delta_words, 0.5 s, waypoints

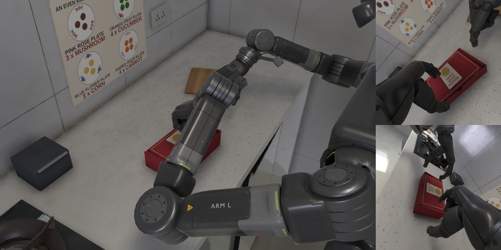R 117 647 934, -17 98 -12, -78 -21 -59, 44, tips 15 6 124, 15 88 125, 6 44 75, -10 40 66, -21 40 59. L 16 643 783, 2 100 -1, 67 -2 -75, 69, tips 15 -5 124, 24 -89 126, 7 -89 125, -10 -40 66, -21 -39 60. Base. Camera 777, 0 62 79, 100 0 0

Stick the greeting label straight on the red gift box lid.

R right 0 tipaway 0 close 1t500501500i500500500m501500501r500500500l501500499 L left 31 down 3 near 45 tipaway 3 cw 22 open 1t500501500m500500500r500500500l500500500 B500500500
